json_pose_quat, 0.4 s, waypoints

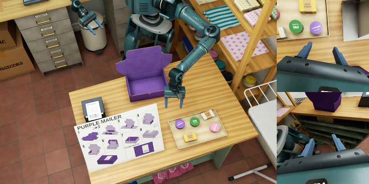R 310 -180 1017, 8 86 -50, 100 -9 1, 58. L 496 524 982, 29 19 -94, 56 -83 1, 70. Base. Camera 1266 892 2442, -42 -34 -84, -59 81 -3
{"right": {"position": [0.310, -0.180, 1.017], "rotation": [0.336, -0.637, -0.585, -0.371], "gripper": 0.058}, "left": {"position": [0.496, 0.524, 0.982], "rotation": [0.049, -0.941, -0.289, -0.170], "gripper": 0.070}, "base": [0.000, 0.000, 0.000]}

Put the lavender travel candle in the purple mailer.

{"right": {"position": [0.310, -0.179, 1.017]}, "base": [-0.004, 0.008, -0.040]}
